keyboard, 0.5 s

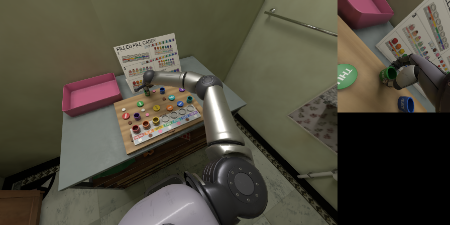R -145 531 540, 0 100 0, -43 0 90, 30, tips 13 17 104, 20 59 106, 5 59 105, -8 34 52. Base. Head -26 55. Camera 591, 0 82 57, 100 0 0

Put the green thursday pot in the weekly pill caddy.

> d45 r35 s72 x15 index 0 -1 0 middle 0 -1 0 ring 0 0 -3
